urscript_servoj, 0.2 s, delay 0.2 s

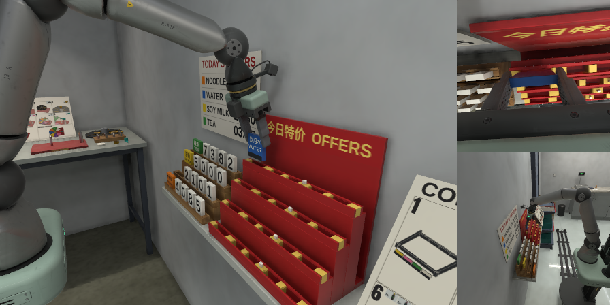R joints 17 17 -1 93 9 51 -23, 589 -156 249, 34 0 -94, 1 -100 0, 57. Torso joints 504. Base. Camera 184 -683 408, 50 82 -28, 85 -52 0
servoj([0.3002, 0.2956, -0.0226, 1.6265, 0.1494, 0.8938, -0.4010])
rq_move(123)
set_torso([0.504])
set_base([0.000, 0.000, 0.0000])

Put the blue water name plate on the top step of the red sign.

servoj([0.3010, 0.2983, -0.0231, 1.6302, 0.1493, 0.8854, -0.4027])
rq_move(144)
